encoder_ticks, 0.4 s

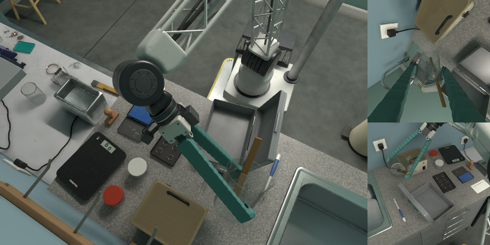R joints 17 13 91 45 84 32, 800 79 210, 14 69 -71, -80 -34 -49, 119. Torso joints 191. Camera 975 13 933, -38 -20 -90, -40 92 -3
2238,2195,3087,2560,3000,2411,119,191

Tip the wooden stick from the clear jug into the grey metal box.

2289,2155,3131,2552,2988,2180,104,191
